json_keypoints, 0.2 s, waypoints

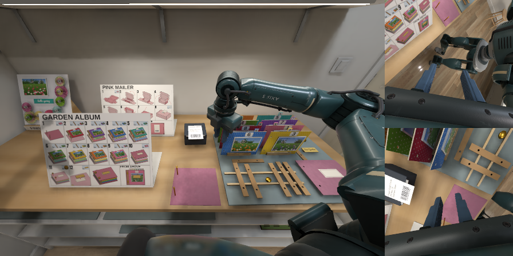R 424 -258 186, 8 -8 -99, -95 -31 -5, 26. L 403 315 348, -31 -57 -77, -87 -16 47, 50. Base. Camera 111 -30 512, 75 -27 -61, -34 -94 0
{"right": {"points": [414.4, -247.9, 305.4, 445.7, -250.7, 187.3, 401.7, -265.1, 185.0]}, "left": {"points": [439.4, 382.9, 439.7, 372.0, 309.3, 364.3, 433.0, 320.7, 331.4]}, "base": [0.0, 0.0, 0.000]}

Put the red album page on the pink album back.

{"right": {"points": [435.7, -301.6, 314.6, 464.1, -307.2, 195.9, 418.0, -311.9, 194.1]}, "left": {"points": [439.5, 383.4, 439.3, 372.2, 309.5, 364.2, 433.1, 321.0, 331.2]}, "base": [0.1, 0.3, 0.000]}
